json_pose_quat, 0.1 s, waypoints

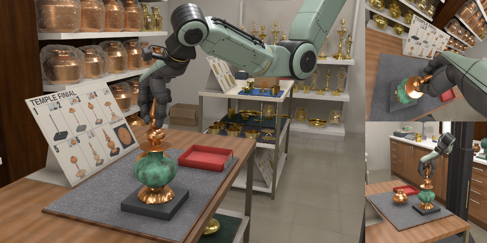R 540 365 253, 0 0 -100, 78 -62 0, 19, tips 20 35 149, 30 74 150, 8 74 150, -13 48 73. Camera 204 1152 476, 30 -92 -26, -95 -32 1
{"arm": {"position": [0.540, 0.365, 0.253], "rotation": [0.000, -0.900, -0.436, 0.000], "gripper": 0.019, "thumb": [0.020, 0.035, 0.149], "index": [0.030, 0.074, 0.150], "middle": [0.008, 0.074, 0.150], "ring": [-0.013, 0.048, 0.073]}}

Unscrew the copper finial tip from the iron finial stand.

{"arm": {"position": [0.540, 0.365, 0.252], "rotation": [-0.001, -0.762, -0.648, -0.003], "gripper": 0.005, "thumb": [0.020, 0.048, 0.146], "index": [0.029, 0.067, 0.148], "middle": [0.008, 0.068, 0.148], "ring": [-0.013, 0.050, 0.069]}}
